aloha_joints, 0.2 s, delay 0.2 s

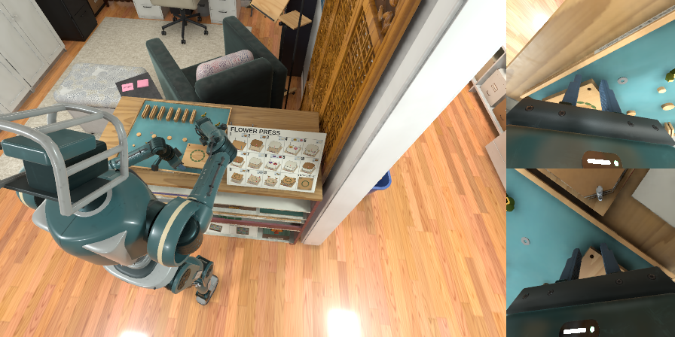R joints 86 -3 -127 51 -76 53 84, 579 -7 892, 16 2 -99, -51 -85 -10, 36. L joints 25 24 -45 108 31 -93 19, 423 92 887, 22 -14 -97, 52 85 0, 34. Torso joints 497. Base. Camera -80 -468 1952, 49 18 -85, 36 -93 1
[0.436, 0.411, -0.791, 1.888, 0.532, -1.622, 0.328, 0.31, 1.506, -0.052, -2.210, 0.884, -1.326, 0.933, 1.475, 0.33, 0.497, 0.000, 0.000, 0.000]

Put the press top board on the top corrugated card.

[0.451, 0.409, -0.781, 1.913, 0.542, -1.647, 0.335, 0.28, 1.534, -0.042, -2.199, 0.920, -1.315, 0.947, 1.486, 0.30, 0.497, 0.000, 0.000, 0.000]
